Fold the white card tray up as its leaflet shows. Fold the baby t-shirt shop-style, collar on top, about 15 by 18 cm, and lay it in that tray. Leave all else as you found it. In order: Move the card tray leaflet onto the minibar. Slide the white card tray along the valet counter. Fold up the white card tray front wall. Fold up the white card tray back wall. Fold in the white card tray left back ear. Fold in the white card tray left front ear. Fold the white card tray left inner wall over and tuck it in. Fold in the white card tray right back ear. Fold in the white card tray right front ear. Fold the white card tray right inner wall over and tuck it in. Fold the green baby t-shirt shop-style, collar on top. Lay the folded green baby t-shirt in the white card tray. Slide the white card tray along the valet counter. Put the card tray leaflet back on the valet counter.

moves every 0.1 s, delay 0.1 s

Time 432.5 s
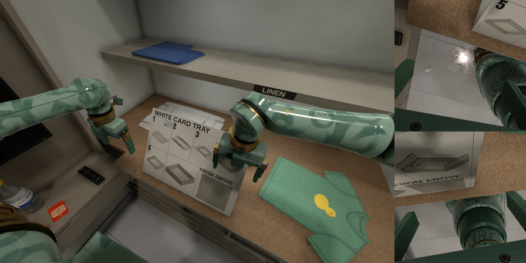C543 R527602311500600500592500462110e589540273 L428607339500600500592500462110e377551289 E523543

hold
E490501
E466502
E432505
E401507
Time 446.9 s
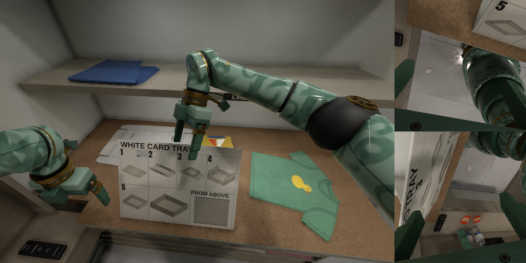C540 R488580321474589462544475414095e559540297 L422608296500600500600500499110e365556251 E506540

R495499506494512501500
R495499507495513500500
R495499507495513500497
R495499507494513501500
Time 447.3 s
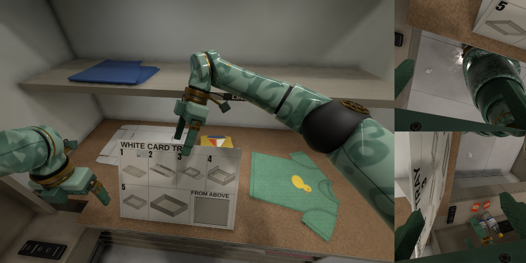C540 R486579324466585460527468409091e558542297 L422608296500600500600500499110e365556251 E506540

R495499507494513501500
R495498507494513501500
R495498507494512500500
R495499507494512500500
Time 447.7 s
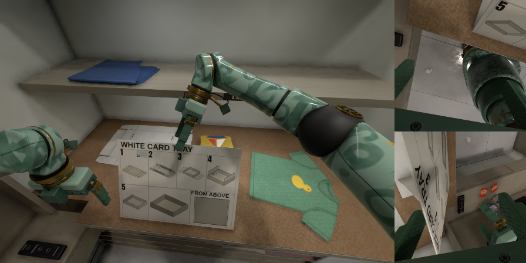C540 R484579327458581459510459409092e556544297 L422608296500600500600500499110e365556251 E506540

R495499507495513501500
R495502507495512501500
R495505506495510500500
R495514505497507500500
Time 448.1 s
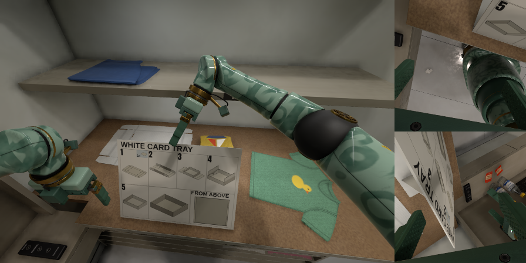C540 R481580330451577460495452412092e555547297 L422608296500600500600500499110e365556251 E506540

R495521503498504500500
R495524502
R496523501
R498518501
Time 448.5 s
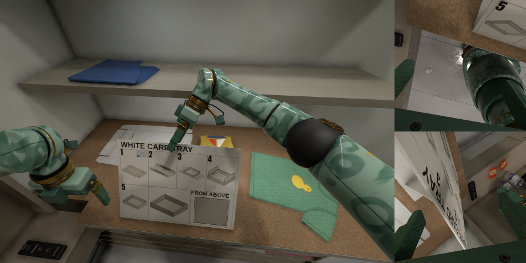C540 R479590331449577460492450414092e553552296 L422608296500600500600500499110e365556251 E506540

R499511501
R499505500
hold
hold
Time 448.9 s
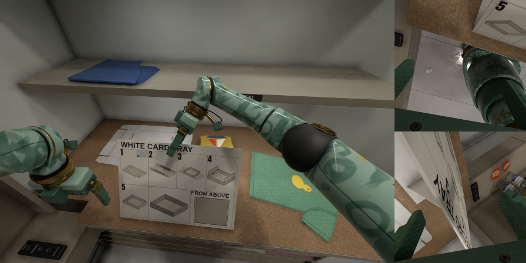C540 R479593331449577461492450414092e552553296 L422608296500600500600500499110e365556252 E506540

R501499500
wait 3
R500499499
hold
hold
R500505500500500500471
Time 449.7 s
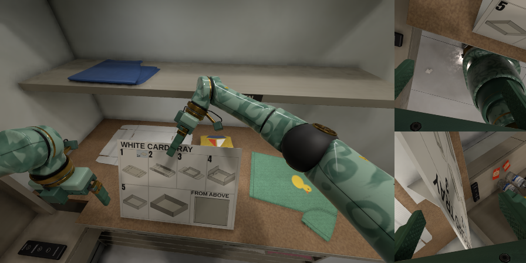C540 R479593331449577461492450414092e552553296 L422608296500600500600500499110e365556251 E506540

R501510501500500500460
R501513501500500500460
R500512501500501500482
R500508500
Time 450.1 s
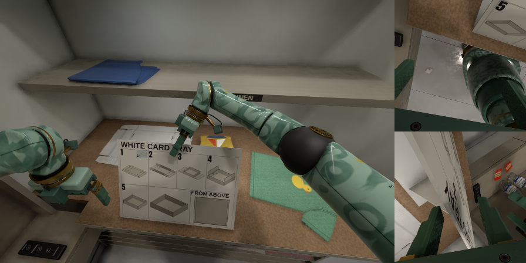C540 R479597332449577461491450414035e551555296 L422608296500600500600500499110e365556251 E506540

hold
hold
hold
R500499500500500500479
hold
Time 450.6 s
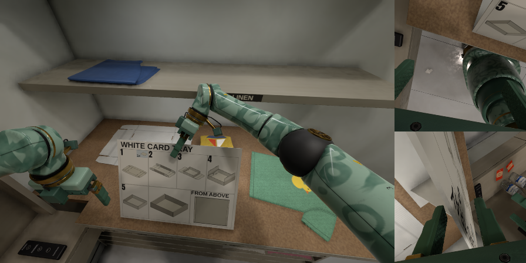C540 R479598332449577461491450414021e551556296 L422608296500600500600500499110e365556251 E506540

hold
hold
R500500499501500500486
hold
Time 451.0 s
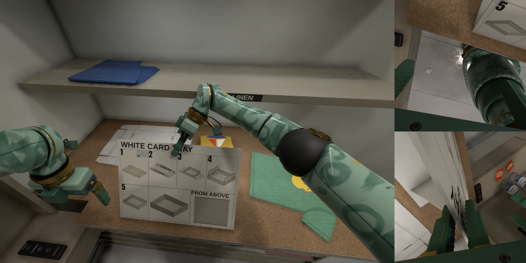C540 R479598332449577461491450414002e552556296 L422608296500600500600500499110e365556252 E506540

R501501500500500500500
hold
hold
hold
hold
